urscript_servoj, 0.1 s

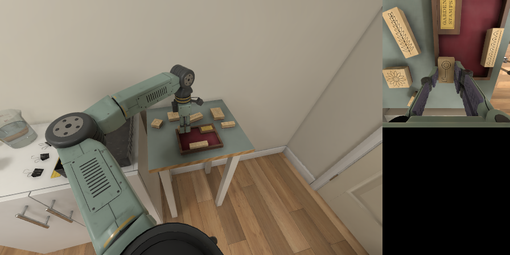R joints -32 96 86 96 83 93 30, 737 -146 57, 0 0 -100, -100 8 0, 33. Torso joints 618. Camera 234 -24 551, 68 -21 -70, -30 -95 0
servoj([-0.5591, 1.6836, 1.5033, 1.6678, 1.4535, 1.6312, 0.5303])
rq_move(184)
set_torso([0.618])

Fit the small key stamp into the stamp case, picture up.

servoj([-0.5609, 1.6729, 1.5150, 1.6719, 1.4652, 1.6204, 0.5302])
rq_move(205)
